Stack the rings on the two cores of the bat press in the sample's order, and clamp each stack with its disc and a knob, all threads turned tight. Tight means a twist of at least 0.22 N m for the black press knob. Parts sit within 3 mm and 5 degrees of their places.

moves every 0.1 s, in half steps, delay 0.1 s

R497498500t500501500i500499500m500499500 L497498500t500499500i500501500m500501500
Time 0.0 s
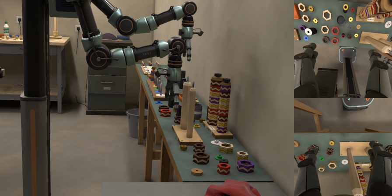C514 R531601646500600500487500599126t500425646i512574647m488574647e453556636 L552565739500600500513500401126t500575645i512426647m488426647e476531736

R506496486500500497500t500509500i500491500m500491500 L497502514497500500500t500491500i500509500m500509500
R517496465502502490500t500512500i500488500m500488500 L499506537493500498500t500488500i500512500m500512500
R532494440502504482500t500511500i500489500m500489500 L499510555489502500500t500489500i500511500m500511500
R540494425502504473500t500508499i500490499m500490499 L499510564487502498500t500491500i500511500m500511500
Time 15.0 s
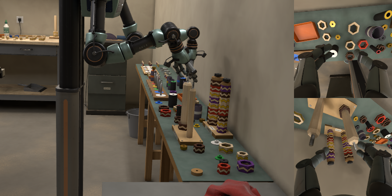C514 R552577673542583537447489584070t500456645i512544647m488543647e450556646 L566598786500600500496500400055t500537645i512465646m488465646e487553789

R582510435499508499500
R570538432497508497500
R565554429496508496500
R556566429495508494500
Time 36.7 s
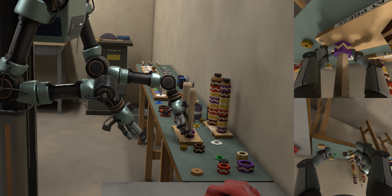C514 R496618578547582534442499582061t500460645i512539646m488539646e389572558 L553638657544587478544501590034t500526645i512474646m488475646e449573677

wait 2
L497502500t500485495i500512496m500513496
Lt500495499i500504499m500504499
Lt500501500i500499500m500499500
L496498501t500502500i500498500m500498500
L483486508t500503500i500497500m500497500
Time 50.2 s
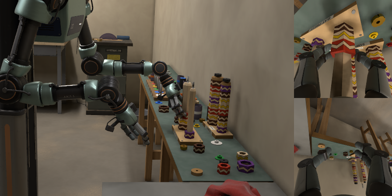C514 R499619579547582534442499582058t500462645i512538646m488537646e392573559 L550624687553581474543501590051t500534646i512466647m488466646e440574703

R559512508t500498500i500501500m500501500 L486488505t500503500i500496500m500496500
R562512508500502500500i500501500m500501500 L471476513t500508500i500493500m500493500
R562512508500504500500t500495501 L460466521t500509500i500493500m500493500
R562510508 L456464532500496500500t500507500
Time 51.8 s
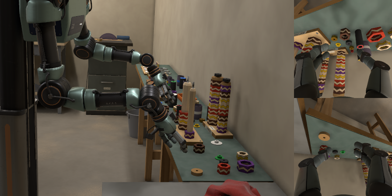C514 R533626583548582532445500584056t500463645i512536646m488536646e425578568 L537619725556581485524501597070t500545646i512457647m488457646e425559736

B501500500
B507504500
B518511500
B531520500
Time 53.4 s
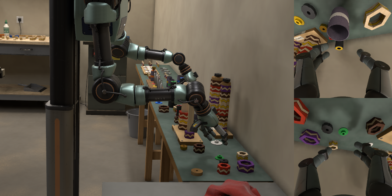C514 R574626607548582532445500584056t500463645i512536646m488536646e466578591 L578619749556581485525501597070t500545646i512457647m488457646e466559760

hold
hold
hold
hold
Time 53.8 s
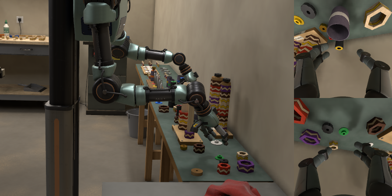C514 R575626607548582532445500584056t500463645i512536646m488536646e467577591 L579619749556581485524501597070t500545646i512457647m488457646e467559759

hold
hold
R516504499 L492502521493502504500
R537510501 L487508548487504509500
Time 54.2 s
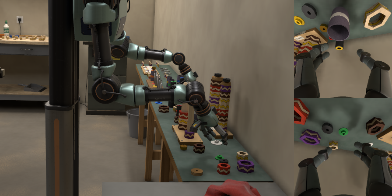C514 R574626606548582532445500584056t500463645i512536646m488536646e467578591 L578619749556581485525501597070t500545646i512457647m488457646e467559759

R555514503500502500500 L480512576484502512500
R563516507500504500500 L476516585484496512500
R571518505499506499500 L476526580493486507500
R569522504 L479540560506480500500
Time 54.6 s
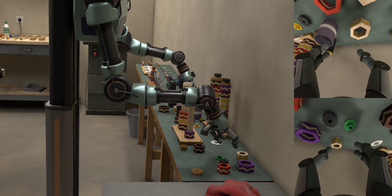C514 R586630607549582531447499585056t500463645i512536646m488536646e477576592 L574623764549584476523514596070t500545646i512457647m488457646e469553766

R557528502500504500500 L486552535516476494500
R541530503 L495554515519476491500
R525534504 L504554504516482491500
R515536505 L508552500510488493500
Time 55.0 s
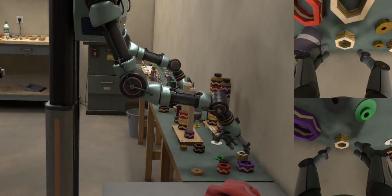C514 R597635608549582530449499586056t500463645i512536646m488536646e490572592 L573632772555583491509505599071t500545646i512457647m488457646e467556763

R507532505 L510542499
R503522503 L509532497
R500512500 L506518497
L500504497
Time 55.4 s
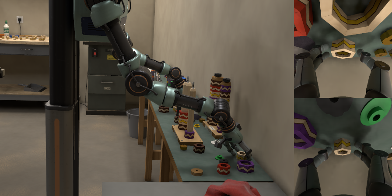C514 R600642609549582530449500586056t500463645i512536646m488536646e495569592 L575642772557582497504501600071t500545646i512457647m488457646e471562756

hold
hold
R497498500497500500500t500504500i500496500m500496500 L497498500503498500500t500496500i500504500m500504500
R497498497t500512500i500488500m500488500 L496500501t500488500i500512500m500512500
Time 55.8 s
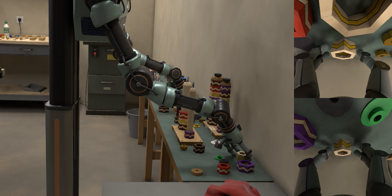C514 R600642609549582530449500586056t500463645i512536646m488536646e495569592 L575643772557582497504501600071t500545646i512457647m488457646e471562755

Rt500512500 L496500501m500512500
R499498499t500502500i500499500m500499500 Lt500489500i500512500m500510500
Rt500507498i500495499m500495499 Lt500500499i500505500m500501500
Rt500517495i500488497m500488497 Lt500501500i500505500
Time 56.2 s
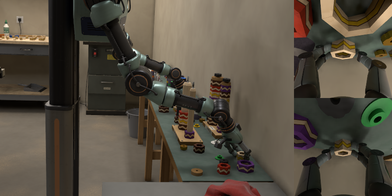C514 R600642609549582529449501586040t500471646i512528647m488528646e495569592 L575643772557582498503500600052t500535646i512465647m488466647e471562755

Rt500527490i500479494m500479494 Lt500493498m500505499
Rt500525490i500479494m500480494 L499496501t500481496i500512498m500513498
R499498499t500525490i500479494m500479494 L497480500t500472492i500519496m500520496
Rm500480494 L499456499500502500500t500472491i500522494m500523494
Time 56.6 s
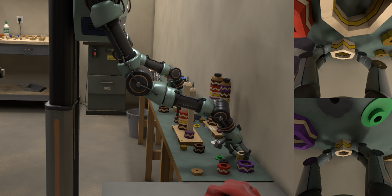C514 R600643609549582529449501586034t500475645i512526646m488526646e495569593 L575643772557582498503500600051t500534645i512466647m488466647e471562755

Rt500524491i500480494 L496426490500512500500
Rt500523491m500481494 L495408477501522501500t500475492i500521495
L492406456500532503500i500520495m500521495
Ri500481494 L490414439498536504500t500476493i500519496
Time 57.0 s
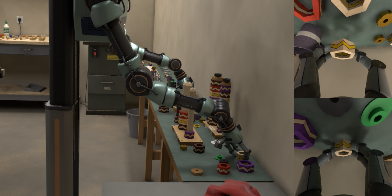C514 R600643609549582529449501586034t500475645i512526646m488526646e495569592 L575628769556582493513499599049t500533645i512466646m488466646e467556763

Rt500522491 L487424427500538503500m500520495
Rt500522492m500482495 L487430425500538503500t500477494
L486430423499538501500
L484432424497538503500
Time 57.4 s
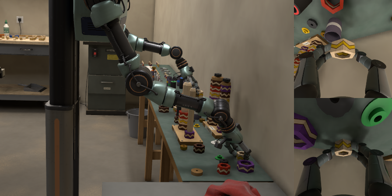C514 R600643609549582529449501586034t500475645i512526646m488526646e495569592 L572612754550584478540500592049t500533645i512466646m488466646e465548770

L484434424497538503500
L485430422497538500500
L483428423497538500500t500477493i500518496m500519496
L483428426497538500500
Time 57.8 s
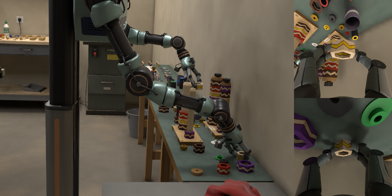C514 R600643609549582529449501586034t500475645i512526646m488526646e495569592 L569599738542584465562502578049t500533645i512466646m488467646e466542774

L481432430497538500500
L480434428497538500500
L479436427499538499500
L479440427499538499500
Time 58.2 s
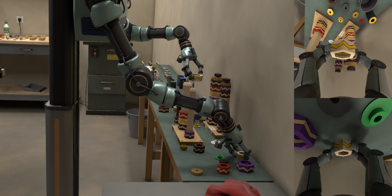C514 R600643609549582529449501586034t500475645i512526646m488526646e495569592 L565585724530583454581503558049t500533645i512466646m488466646e470542775

L476448427499538499500
L473454424499538499500
L470462421499536499500
L469472417499536499500
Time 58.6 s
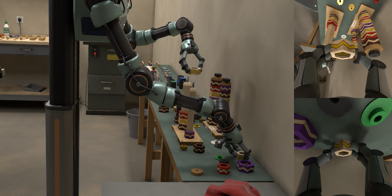C514 R600643609549582529449501586034t500475645i512526646m488526646e495569592 L560575708518583447594502534049t500533645i512466646m488466646e477550767

L468482415500534497500
L469492425500528497500
L474498440499520499500
L479502457499512499500
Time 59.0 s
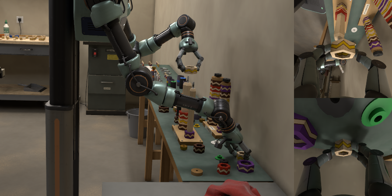C514 R600643609549582529449501586034t500475645i512526646m488526646e495569593 L553572692507582444599500513049t500533645i512466646m488466646e484564748

L487500477500506500500
hold
L499498499
hold
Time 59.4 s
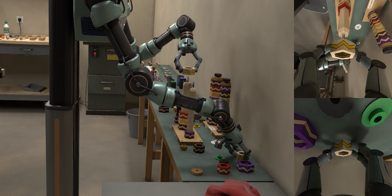C514 R600643609549582529449501586034t500475645i512526646m488526646e495569592 L551573688505582443600500509049t500533645i512466646m488466646e484569740

hold
L497528500
L497554500499502499500
L496562498
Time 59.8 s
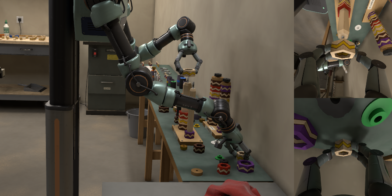C514 R600643609549582529449501586034t500475645i512526646m488526646e495569592 L551577688505582443600500509049t500533645i512466646m488466646e484569739

L499550499
L499556499
L499572499
L499592499
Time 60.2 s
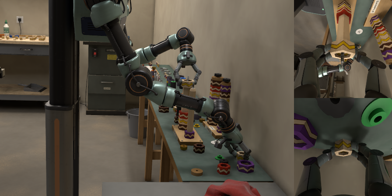C514 R600643609549582529449501586034t500475645i512526646m488526646e495569592 L551589688504582442600500508049t500533645i512466646m488466646e477572736

L499602499
L499596499
L499584499
L499564499
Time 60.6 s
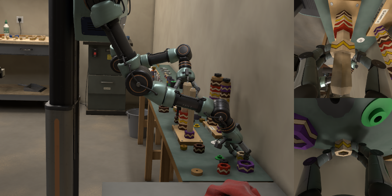C514 R600643609549582529449501586034t500475645i512526646m488526646e495569592 L551610688504582442600500508049t500533645i512466646m488466646e471574731

L499540499
L499520499
hold
hold
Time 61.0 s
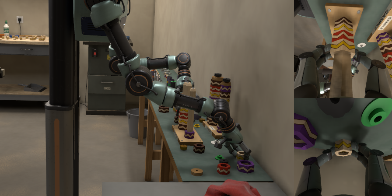C514 R600643609549582529449501586034t500475645i512526646m488526646e495569592 L551617688505582442600500508049t500533645i512466646m488466646e469575728

hold
R499470499 L499502499t500489498i500509499m500510499
R496438498500502500500 L499504499t500501500i500501500m500501500
R485410495 L499502499t500502500i500499500m500499500
R471400489501502501500 L497498500t500503500i500498500m500497500
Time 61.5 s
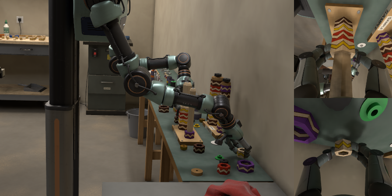C514 R600637609550582528449501586034t500475645i512526646m488526646e493570593 L551617688505582442600500508051t500533645i512465647m488466647e469575728

R460398483501504501500 L497492506t500503500i500496500m500496500
R450398481 L497486514t500508500i500492500m500492500
R443402479500504500500 L495478524t500510500i500491500m500492500
R441402478500504500500 L495474530t500508500i500494500
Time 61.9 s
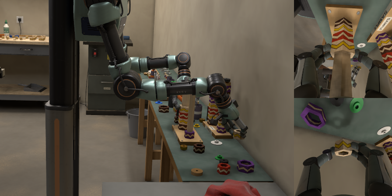C514 R592616606550582528451500587034t500475645i512526646m488526646e483574593 L551617689505582443600500508059t500538645i512462647m488462647e469575730

R441402478500506500500 L496472531
R446404480t500521492m500482494 L496470525
R444402478501504501500 L497464517
R444404478501504501500 L497458506
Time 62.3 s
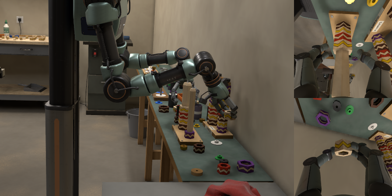C514 R580596602551582526454501589034t500475645i512526646m488526646e476576591 L551611695505582443600500508072t500545645i512456647m488456647e469572738

R446406480500504500500 L499456499
R448414480500504500500 L497460494
R458430484 L497466494
R469448488500502500500 L499472493
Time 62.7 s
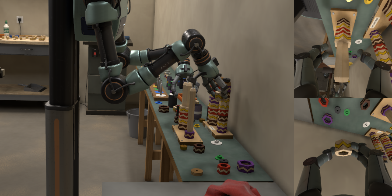C514 R569577598552582524457500590034t500475645i512526646m488526646e475576586 L550603696505582443600500508072t500545645i512456647m488456647e470570742

R482470492 L500484497
hold
hold
hold
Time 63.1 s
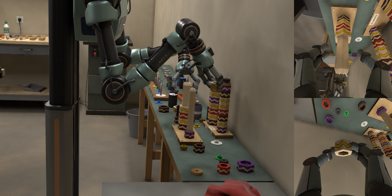C514 R565570596552582524458500591034t500475645i512526646m488526646e476576582 L551600695505582443600500508072t500545645i512456647m488456647e472570742

B498503502
B494513508
B487527517
B480540525
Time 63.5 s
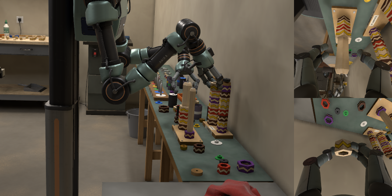C514 R565571598552582525457500590034t500475645i512526646m488526646e476576584 L550600697505582443600500509072t500545645i512456647m488456647e470570744

L492500515 B475549531
B472554534
B472554535
B475547531
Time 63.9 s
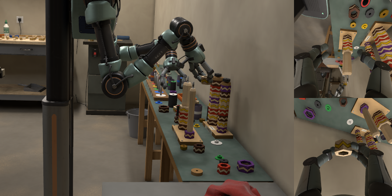C514 R560570629549582529450500586034t500475645i512526646m488526646e472576606 L536600726510582443599500517072t500545645i512456647m488456647e452570766

B480539526
B486528518
B493513509
hold
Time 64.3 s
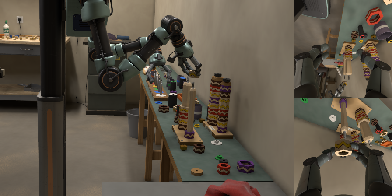C514 R553570654548582532444501583034t500475645i512526646m488526646e467576625 L522600749514581444597500524072t500545645i512456647m488456647e436570783

hold
hold
hold
hold
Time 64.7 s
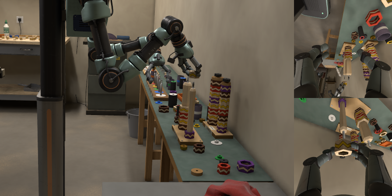C514 R553571655547582532443500582034t500475645i512526646m488526646e467576625 L521600750514582444597500525072t500545645i512456647m488456647e435570783

hold
hold
hold
hold
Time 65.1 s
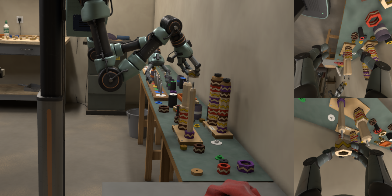C514 R552570657547582532443500582034t500475645i512526646m488526646e467576626 L521600751515582444597500525072t500545645i512456647m488456647e435570783

hold
R499524499500498500500
R500550500501496501500
R499562499
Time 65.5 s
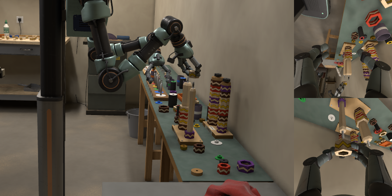C514 R553572656547582533443500582034t500475645i512526646m488526646e466576626 L521600751514582444597500525072t500545645i512456647m488456647e435570783

R500558497501498501500
R499550499
R499548499
R497566500
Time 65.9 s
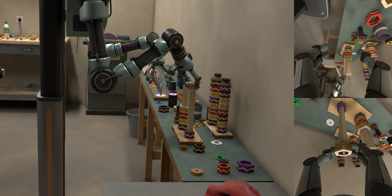C514 R553585656545582534441499581034t500475645i512526646m488526646e459577624 L521600751514582444597500525072t500545645i512456647m488456647e435570783

R499588499
R499604499
R499604499
R499602499
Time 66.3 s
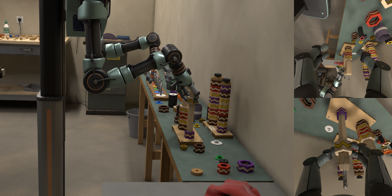C514 R553602656545583534441499581034t500475645i512526646m488526646e452578624 L521600751514582444597500525072t500545645i512456647m488456647e435570783

R499600499
R499590499
R499574499
R497554497
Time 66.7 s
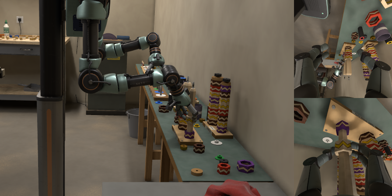C514 R553623656545583534441499581034t500475645i512526646m488526646e448578625 L521600751514582444597500525072t500545645i512456647m488456647e435570783

R497536497
R499518499
R499506499
hold
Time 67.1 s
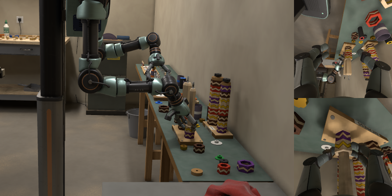C514 R553631656545582534441499581034t500475645i512526646m488526646e448578626 L521600751515582444597500525072t500545645i512456647m488456647e435570783

hold
R499502499t500516495i500485496m500486496
R499504499t500505499i500495499m500495499
R499502499t500499500i500501500m500501500
R497498497t500498500i500502500m500502500
R486488488t500497500i500503500m500503500
R474476478t500496500i500504500m500504500
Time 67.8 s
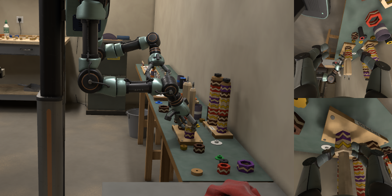C514 R553631656545582534441499581038t500473645i512528646m488528646e448578626 L521600751514582444597500525072t500545645i512456647m488456647e435570783

R465470465501508499500t500491500i500508500m500509500
R465474451504518499500i500507500m500507500
R478488436507534499500i500505500m500505500
R497504423506550500500
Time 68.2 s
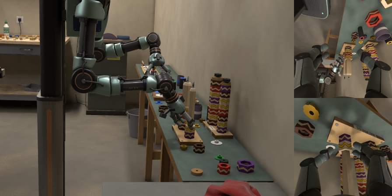C514 R548627651547582533444499583048t500467645i512533646m488533646e440577618 L521600751514582444597500525072t500545645i512456647m488456647e435570783

R521518429503562500500
R539524439499570501500
R549530449496572501500
R547534459493566501500
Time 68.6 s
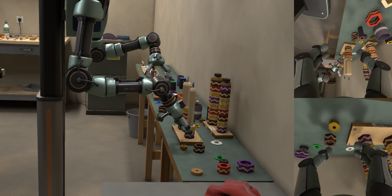C514 R550630634556582512485496599055t500464645i512536646m488536646e439576615 L521600750514582444597500525072t500545645i512456647m488456647e435570783

R535540473493548501500
R523544487494530500500
R513540493
R509534497
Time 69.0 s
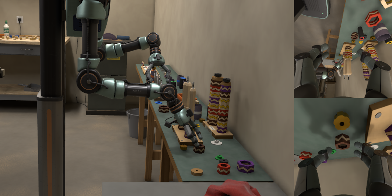C514 R558638627556582489520500598055t500464645i512536646m488536646e447578624 L521600751514582444597500525072t500545645i512456647m488456647e435570783

R503520497
hold
hold
hold
